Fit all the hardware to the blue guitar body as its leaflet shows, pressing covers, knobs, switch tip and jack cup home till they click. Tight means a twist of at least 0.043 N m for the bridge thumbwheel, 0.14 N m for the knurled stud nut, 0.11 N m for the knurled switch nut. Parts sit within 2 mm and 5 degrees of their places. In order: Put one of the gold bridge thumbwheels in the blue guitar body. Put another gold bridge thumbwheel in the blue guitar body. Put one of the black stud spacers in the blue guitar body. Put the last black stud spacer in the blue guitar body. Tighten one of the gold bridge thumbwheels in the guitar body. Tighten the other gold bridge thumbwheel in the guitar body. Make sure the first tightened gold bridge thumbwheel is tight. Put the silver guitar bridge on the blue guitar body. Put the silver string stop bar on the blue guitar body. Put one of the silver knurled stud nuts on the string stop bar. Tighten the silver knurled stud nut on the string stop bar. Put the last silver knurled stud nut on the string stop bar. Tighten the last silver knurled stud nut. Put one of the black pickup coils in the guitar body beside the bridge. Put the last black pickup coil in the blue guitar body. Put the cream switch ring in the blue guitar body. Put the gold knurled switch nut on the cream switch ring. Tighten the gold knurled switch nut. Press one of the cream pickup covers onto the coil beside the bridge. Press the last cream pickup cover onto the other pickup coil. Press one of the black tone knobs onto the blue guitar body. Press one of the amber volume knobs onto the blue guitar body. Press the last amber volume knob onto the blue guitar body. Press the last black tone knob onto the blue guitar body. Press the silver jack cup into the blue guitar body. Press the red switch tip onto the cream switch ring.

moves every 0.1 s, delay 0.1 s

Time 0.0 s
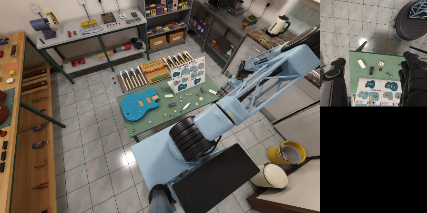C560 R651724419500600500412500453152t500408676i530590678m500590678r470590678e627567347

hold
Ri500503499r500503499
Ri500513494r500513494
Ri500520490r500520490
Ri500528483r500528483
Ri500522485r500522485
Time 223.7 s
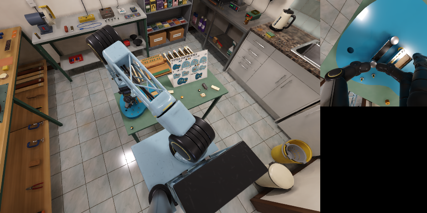C560 R434758406502600502563497577012t500480658i530610668m500516660r470610668e443580366

R500502500500561500500
R500501500500559499500e477512477
R500501500500557499500
R500502500500555500500
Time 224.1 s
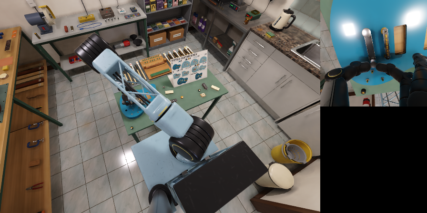C560 R434758406503600500600497502012t500481658i530610668m500516660r470610668e435584358

R501501500501542500500t500501500m500499499
R501501500500523499500t500499500m500499500
R501501501500495499500m500501500
R501501501500468500500t500498500
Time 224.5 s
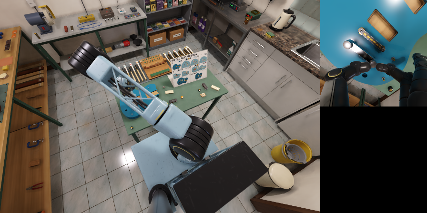C560 R434758406503600498589496455012t500480658i530610668m500516660r470610668e432586354

R501501501500451500500m500502500
R501500500500445500500t500498500m500502500
R500501499500443500500t500498500
R500500499500441500500
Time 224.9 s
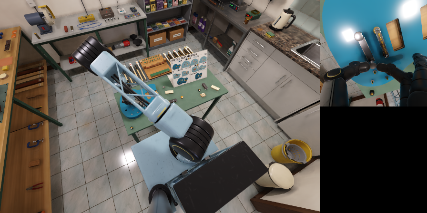C560 R434758407504600501598496521016t500478658i530610668m500518660r470610668e439582362

R500500501500440500500t500499500i500506496m500501500r500507496
R499499501499439500500t500501500i500510493m500501500r500510494
R499500500499439500500t500501500i500510492r500510493
R499500500500439500500i500508494r500507494
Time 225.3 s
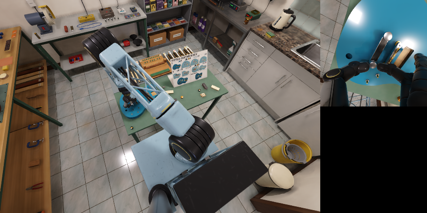C560 R434758407502600503547496588018t500478658i530617663m500519660r470618663e448579370

R500500500500439500500i500505495r500504496
R500500500499439500500r500505496
R500500500499439500500
R500500500499439500500
